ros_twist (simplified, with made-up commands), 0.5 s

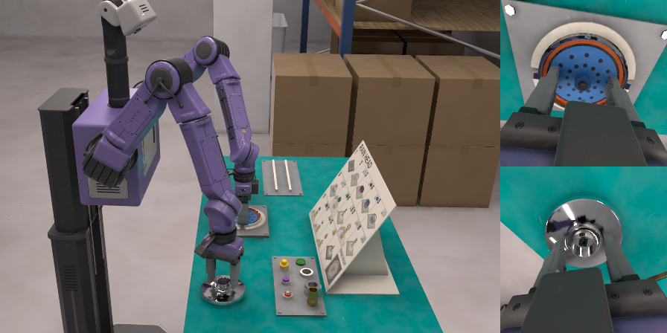R 374 -341 42, 0 0 -100, 94 -35 0, 54. L 409 25 31, 0 0 -100, 0 -100 0, 66. Base. Camera 473 -1591 937, -3 91 -42, 100 4 2

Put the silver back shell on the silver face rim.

right_twist: {linear: {x: -0.001, y: -0.001, z: -0.002}, angular: {x: 0.00, y: 0.00, z: 0.00}}
right_gripper: {position: 0.014}
left_twist: {linear: {x: 0.000, y: 0.000, z: 0.000}, angular: {x: 0.00, y: 0.00, z: 0.00}}
left_gripper: {position: 0.066}
cmd_vel: {linear: {x: 0.000, y: 0.000}, angular: {z: 0.000}}
